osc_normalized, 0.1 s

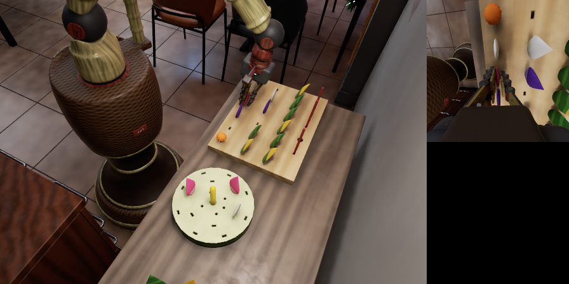R 435 322 875, -15 -5 -99, 92 35 -16, 10. Base. Camera 935 -266 1640, -46 39 -80, 66 75 -1

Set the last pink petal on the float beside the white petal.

[0.000, 0.000, 0.025, 0.000, 0.000, 0.000, 0.85, 0.000, 0.000, 0.000]
